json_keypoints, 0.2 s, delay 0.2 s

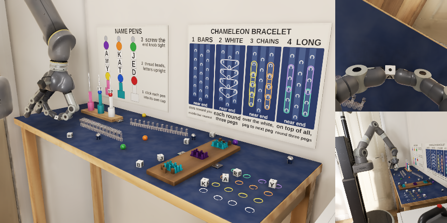R 460 228 30, -6 11 -99, -31 94 13, 10, tips 0 -19 158, 30 105 171, 0 14 160, -30 105 171. Base. Camera -156 -706 336, 78 57 -26, 59 -81 0
{"arm": {"points": [467.3, 214.7, 148.6, 464.2, 214.3, 27.7, 455.0, 242.6, 31.6], "thumb": [0.0, -19.3, 157.7], "index": [30.3, 105.0, 170.9], "middle": [0.0, 14.0, 160.1], "ring": [-30.3, 105.3, 170.7]}, "base": [0.0, 0.0, 0.000]}

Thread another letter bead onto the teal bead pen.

{"arm": {"points": [487.2, 291.6, 133.5, 449.7, 260.5, 23.4, 435.5, 274.2, 26.2], "thumb": [0.0, -16.9, 156.9], "index": [30.3, 105.2, 171.0], "middle": [0.0, 10.9, 158.4], "ring": [-30.3, 105.9, 170.6]}}
